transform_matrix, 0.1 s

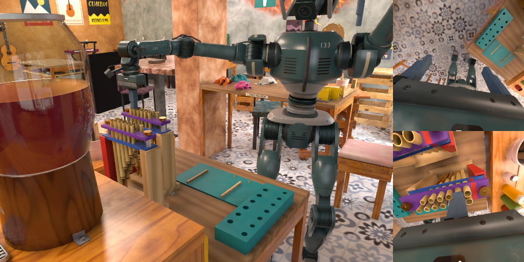R 445 -627 329, 0 0 -100, -39 -92 0, 0. L 492 161 613, 0 0 -100, 0 -100 0, 110. Base. Camera 1423 -70 615, -90 -28 -34, -29 96 -2
right matrix: 0.919 -0.395 0.002 0.445 -0.395 -0.919 0.003 -0.627 0.001 -0.003 -1.000 0.329; gripper: 0.000
left matrix: 1.000 0.000 0.000 0.492 0.000 -1.000 0.001 0.161 0.000 -0.001 -1.000 0.613; gripper: 0.110
base: 0.000 0.000 0.000

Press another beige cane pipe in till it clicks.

right matrix: 0.919 -0.395 0.002 0.445 -0.395 -0.919 0.001 -0.626 0.001 -0.002 -1.000 0.314; gripper: 0.002
left matrix: 1.000 0.000 0.000 0.492 0.000 -1.000 0.000 0.162 0.000 0.000 -1.000 0.612
